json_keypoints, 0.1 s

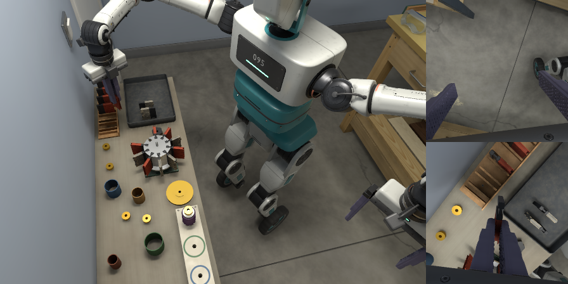R 516 -297 1032, 0 0 -100, -99 -13 0, 8. L 275 549 1128, 0 0 -100, 0 -100 0, 128. Base. Camera 739 494 1812, -39 -45 -80, -79 62 4
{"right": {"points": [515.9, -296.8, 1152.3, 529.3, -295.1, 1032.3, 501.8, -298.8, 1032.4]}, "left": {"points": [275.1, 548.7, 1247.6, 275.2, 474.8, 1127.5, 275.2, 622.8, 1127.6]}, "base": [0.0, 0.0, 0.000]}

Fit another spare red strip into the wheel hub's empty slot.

{"right": {"points": [513.7, -277.3, 1152.3, 522.9, -280.4, 1032.3, 503.8, -274.5, 1032.3]}, "left": {"points": [275.1, 548.9, 1247.3, 275.2, 475.0, 1127.2, 275.2, 623.0, 1127.3]}}
